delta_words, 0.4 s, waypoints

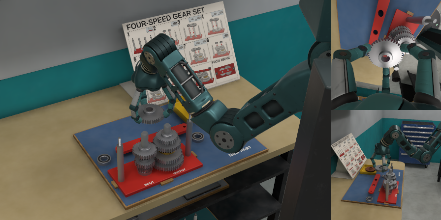R -28 804 1135, 0 100 1, 37 1 -93, 75, tips 0 -47 152, 39 23 152, -39 23 152. Base. Camera 989, 1 58 82, 100 -2 0

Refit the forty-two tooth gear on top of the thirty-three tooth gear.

R left 11 up 7 near 73 cw 1 close 15t500516496i481487495m519488495 B500500500
